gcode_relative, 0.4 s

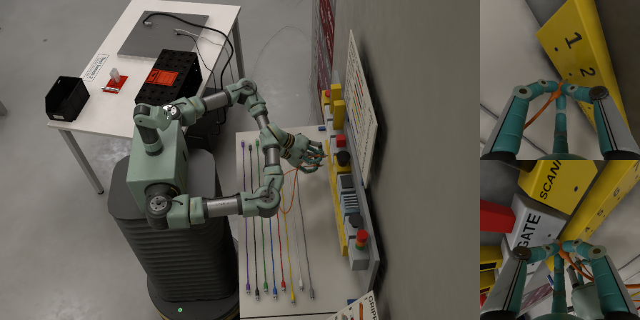R 631 91 1038, 77 1 -64, -64 0 -77, 9, tips 0 -9 143, 13 5 145, -13 5 145. L 627 169 876, 78 0 -63, 63 0 78, 9, tips 0 10 143, 12 -5 144, -13 -6 144. Base. Camera 447 -1101 2553, -7 62 -78, 99 -2 -11

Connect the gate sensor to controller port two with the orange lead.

T1 G91 G1 X8.5 Y1.1 Z1.9 A-0.1 B2.1 C0.0 S0.0
T1 M100 (thumb) 0.0 3.0 -1.5
T1 M100 (index) -5.6 -2.0 -4.9
T1 M100 (middle) 5.0 -2.1 -4.0
T2 G91 G1 X8.0 Y-0.1 Z0.8 A0.0 B2.0 C0.5 S0.0
T2 M100 (thumb) 1.0 -3.7 -1.9
T2 M100 (index) -4.1 2.8 -3.9
T2 M100 (middle) 5.2 2.8 -4.0
